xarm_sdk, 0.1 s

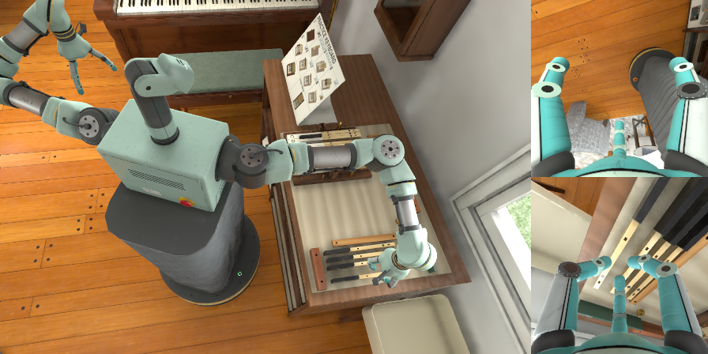R -35 -695 78, 0 0 -100, 92 40 0, 28, tips 0 -22 146, 19 11 146, -19 11 146. L 289 453 301, 0 0 -100, 64 -77 0, 142, tips 0 82 147, 71 -41 147, -71 -41 147. Base. Camera -339 -325 1082, 47 8 -88, 27 -96 5
right.set_servo_cartesian([-35.5, -694.6, 77.7, -180.0, -0.1, 113.4])
right.set_gripper_position(168)
right.move_thumb(0.0, -21.8, 146.1)
right.move_index(18.9, 11.2, 146.3)
right.move_middle(-19.2, 11.4, 146.4)
left.set_servo_cartesian([289.1, 453.0, 300.7, -180.0, 0.2, 40.1])
left.set_gripper_position(850)
left.move_thumb(0.0, 82.0, 146.6)
left.move_index(71.1, -41.0, 146.5)
left.move_middle(-71.1, -41.0, 146.5)
base.move(0.0, 0.0, 0.0)

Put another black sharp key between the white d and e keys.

right.set_servo_cartesian([-35.9, -695.0, 47.3, -180.0, -0.1, 113.4])
right.set_gripper_position(169)
right.move_thumb(0.0, -21.9, 146.1)
right.move_index(19.2, 11.3, 146.4)
right.move_middle(-19.2, 11.5, 146.4)
